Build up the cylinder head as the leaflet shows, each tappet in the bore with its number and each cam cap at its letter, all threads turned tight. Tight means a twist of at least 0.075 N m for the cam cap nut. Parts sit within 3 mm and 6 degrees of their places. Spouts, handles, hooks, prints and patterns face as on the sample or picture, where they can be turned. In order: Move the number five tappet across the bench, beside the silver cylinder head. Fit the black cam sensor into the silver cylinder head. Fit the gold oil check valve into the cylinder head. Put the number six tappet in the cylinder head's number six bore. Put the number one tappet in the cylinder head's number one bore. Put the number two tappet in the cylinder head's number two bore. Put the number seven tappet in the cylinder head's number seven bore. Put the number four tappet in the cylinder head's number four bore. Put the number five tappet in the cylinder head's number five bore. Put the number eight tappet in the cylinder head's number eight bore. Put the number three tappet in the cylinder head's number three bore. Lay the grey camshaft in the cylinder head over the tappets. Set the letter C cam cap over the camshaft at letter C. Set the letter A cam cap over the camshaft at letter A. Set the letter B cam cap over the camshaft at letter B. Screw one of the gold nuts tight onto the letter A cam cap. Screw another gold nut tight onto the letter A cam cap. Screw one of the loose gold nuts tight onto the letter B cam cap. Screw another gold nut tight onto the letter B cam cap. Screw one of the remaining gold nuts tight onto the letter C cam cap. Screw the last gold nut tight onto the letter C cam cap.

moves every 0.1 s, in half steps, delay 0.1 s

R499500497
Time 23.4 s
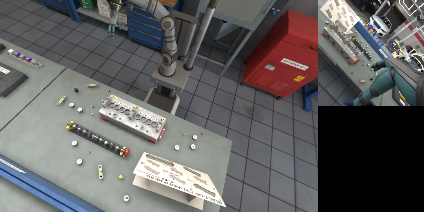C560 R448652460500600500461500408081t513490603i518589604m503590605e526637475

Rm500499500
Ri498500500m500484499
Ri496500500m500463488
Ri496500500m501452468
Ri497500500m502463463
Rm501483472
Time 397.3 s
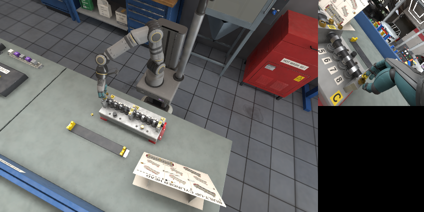C560 R434703379500600500477500403020t509523605i520555606m505555606e504626431

R540500533t509505500
R493500543
R454500540t501502500
R435502515501500498500
R433502492t499500500m499494499
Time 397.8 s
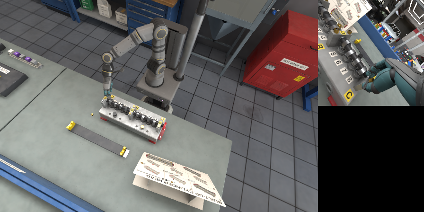C560 R439703384500600499478499403021t513524605i520555606m507560606e509625436

R462502468m499493498
R502500454i498496499m500498500
R543500461
R566500483
R559500511
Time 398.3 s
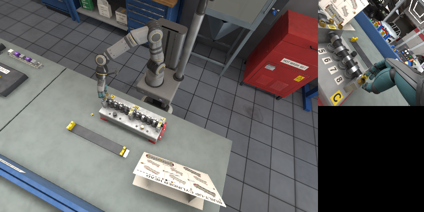C560 R435703379500600500477500403020t507522605i520554605m505554605e506626433

R541500531t510504500i501500500
R493500543t505504499
R454500540t501501500
R435500515
R431502491
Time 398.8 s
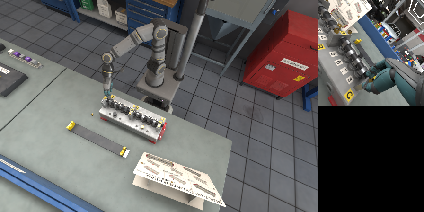C560 R438703385500600500478500403022t513524605i520554605m507562607e507625434

R461502470m499493498
R502500454i498496499m499498499
R543498461
R565500480m500501500
R559500511
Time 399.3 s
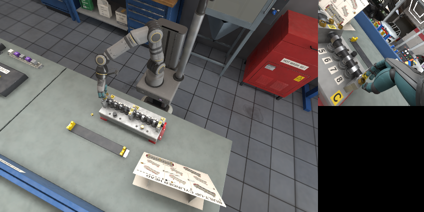C560 R435703379500600500477500403020t507521605i520554605m505554605e506626433

R541500531t509505499
R493500543
R454500540t501502499
R435502515
R433502492t499500500m499494498
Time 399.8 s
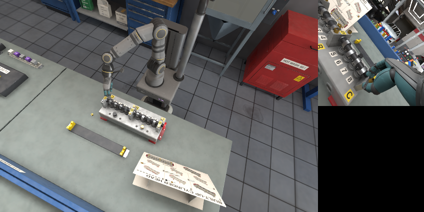C560 R439703384500600500478500403021t514524604i520554605m507560607e509625436

R461502470m499493498
R502500454m500498500
R543500461i500499500
R565500480
R559500511
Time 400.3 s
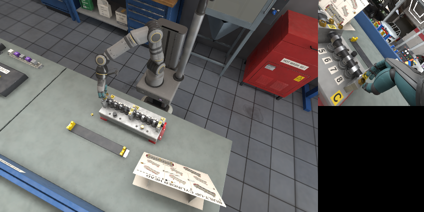C560 R435704379500600500477500403020t507522604i520554605m506554605e506626432

R541500531t510504501
R494500544
R454500540t501501500
R435500515
R430502493
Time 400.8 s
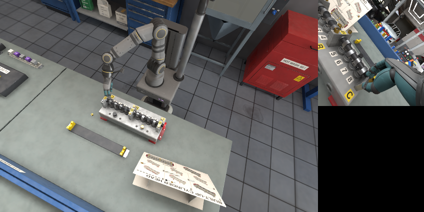C560 R440704384500600500478500403021t514524605i520554605m507560607e509625436

R461502470m499493497
R502500454i499496499m499498499
R544498459i500499500
R565500480m500501501
R559500511
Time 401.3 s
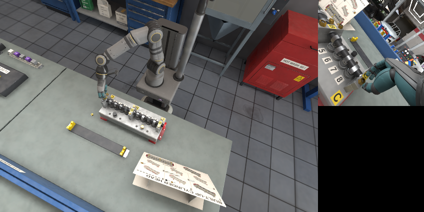C560 R434704379500600500477500403019t510523604i520554605m505554605e504626431

R541500531t510505500
R493500543t505504500
R454500540t501501500
R435502515
R433502492m499494498
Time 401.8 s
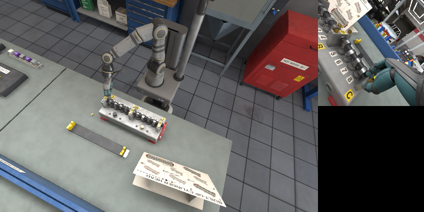C560 R438704385500600500478500403022t513524604i520555606m507562607e507625434

R461502470m499493497
R502500454i499496499m500498499
R543498461
R565500480m500501501
R559500511
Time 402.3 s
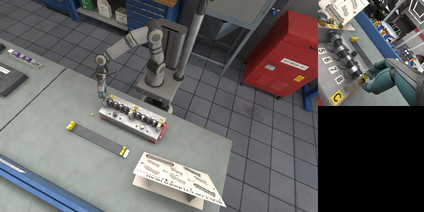C560 R434704379500600500477500403019t510523605i520554605m506554605e504626431

R541500531t509505500i500501500
R493500543
R454500540t501502500
R435502515
R431502496t499500500m499494498
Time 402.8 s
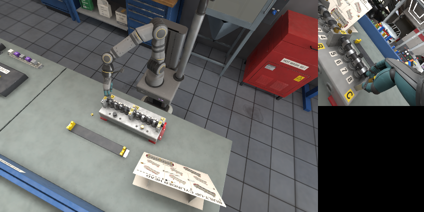C560 R438704385500600500477500403022t514524605i520555605m506562607e507625434

R450502489m499493498
Ri499495499m500498499
Ri500498500
Rm500501500
hold
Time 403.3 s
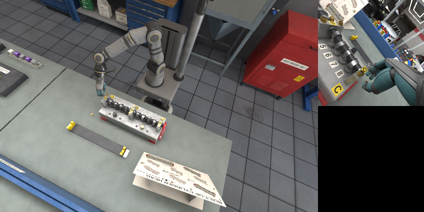C560 R430704384500600500477500403018t513524605i520554605m505554605e502626429

R500500496
R510498478
R527498462
R550500464
R566500483
R559500511
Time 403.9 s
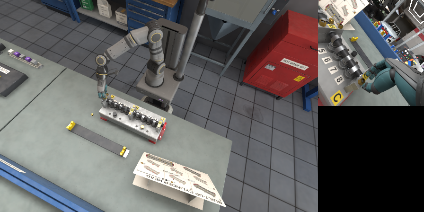C560 R435704379500600500477500403020t506522604i520554605m505555605e506626433

R541500531t510505500
R493500543
R453500542t501501500
R435502515
R433502492m499494499
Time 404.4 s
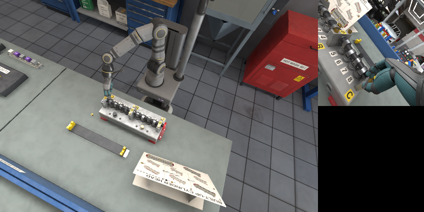C560 R438704385500600500478500403022t513524604i520554606m506562607e507625434

R462500468m499493498
R502500454i498496499m500498500
R543498461
R565500480
R559500511
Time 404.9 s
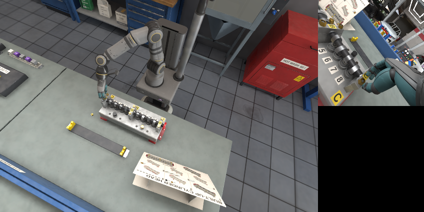C560 R434704379500600500477500403019t510522605i520554605m505554605e504626431

R541500531t509505500i501501500
R493500543
R453500542t501502500
R435502515
R430502493t499500500
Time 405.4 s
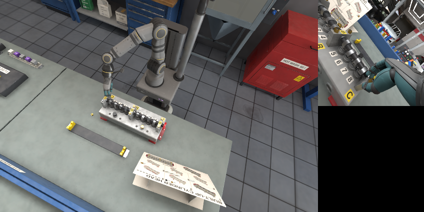C560 R438704385500600500477500403022t513524605i520555605m507562607e507626434

R462502468m499493498
R502500454i498496499m500498499
R544498459
R567500481i500499500m500501500
R567500508
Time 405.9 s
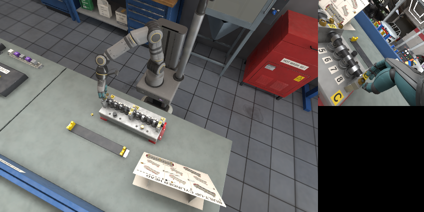C560 R434704379500600500477500403019t510522605i520555605m506554605e504626431

R556502527t510505500
R530500534
R509500533t501501500
R496500522
R487500514
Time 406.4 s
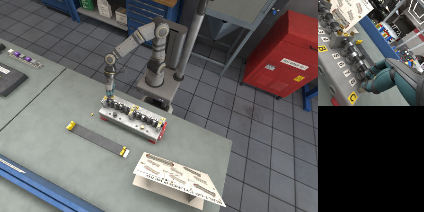C560 R444704384500600500477500403018t513524605i520554605m505555605e512625440

R480500506
R475500501
R477500498
R474500494
R472500493
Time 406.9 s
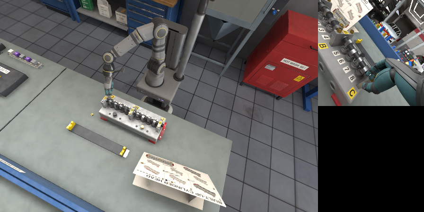C560 R441704385500600500478500402017t513524605i520554605m507553605e509625437

R471500491
R471500491m499505502
R472500489m498506502
R472498489m498508503
R473498487m497510503
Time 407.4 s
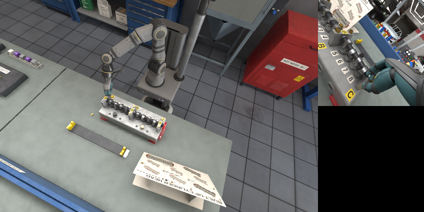C560 R441705384501600500479500402015t513524605i520554605m507548603e507625435

Rm497512504
Rm497514504
Rm497516504
Rm497518505
Rm496520505
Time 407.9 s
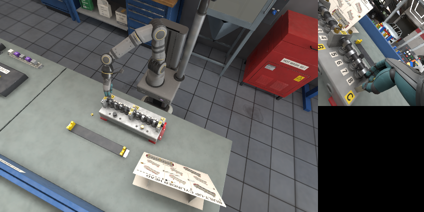C560 R441705383502600500479501402014t513524605i520554605m506547603e507625434

Rm495521505
R474498494m495521505
R491500487m495516503
R521496484m500496499
R526490488m502492499
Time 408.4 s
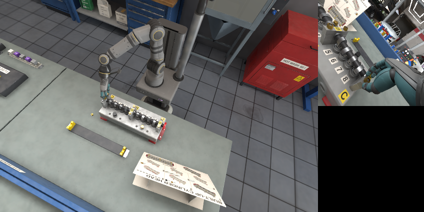C560 R438704381500600500477500403024t513524605i520554605m501567608e507625435

R510484498m503489498
R490480506m503493499
R472478511m502496499
R463482513
R465488512
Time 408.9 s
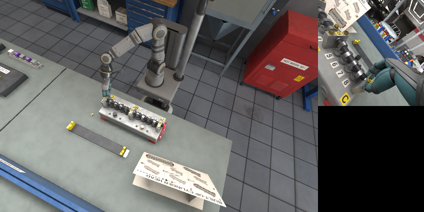C560 R438701382500600500477500403019t513524605i520554605m505555606e508625435

R479494507
hold
hold
hold
R487486496t500497500i500503500m500503500
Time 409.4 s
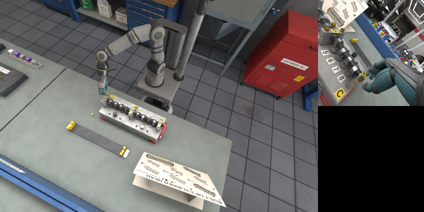C560 R434700383500600500477500403019t513524605i520554605m505555605e506626434

R469478490500498500500
R442498478500496500500
R419534465500494500500
R412574457500494500500
R416596453500494500500e407550407
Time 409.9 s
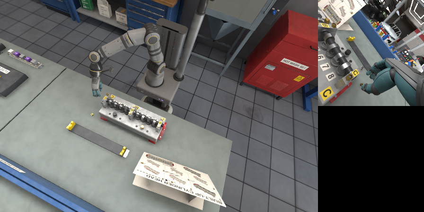C560 R424701379500600500479500402024t513521605i520557605m505558606e500627426

R429608450500494500500e412560415
R437612447499494502500
R446614447499494502500
R455612451
R465596461
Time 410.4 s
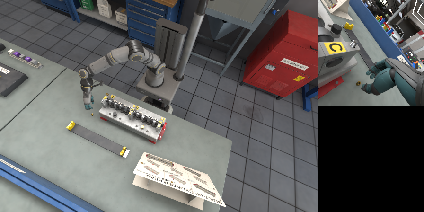C560 R409726367501600500484501401024t513521605i520557605m505558606e477643407

R478576472499498502500
R489544486
R496520494
hold
hold
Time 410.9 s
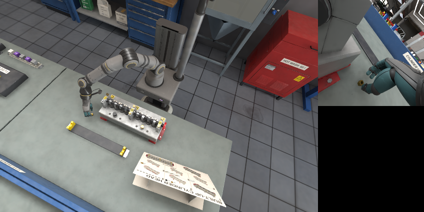C560 R406736364500600500485500401024t513521605i520557605m505558606e472649404

R500514500500492500500
R500530500500484500500
R500542500500484500500
R500540500
R500526500
hold
